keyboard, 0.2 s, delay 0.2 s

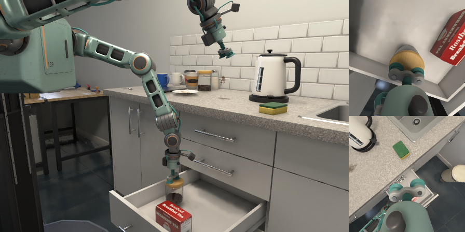R 173 -15 836, 48 87 14, 28 0 -96, 40. L -6 509 986, 0 100 0, -61 0 -80, 0. Camera 1100, 0 22 98, 100 0 0

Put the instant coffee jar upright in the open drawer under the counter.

L> f5
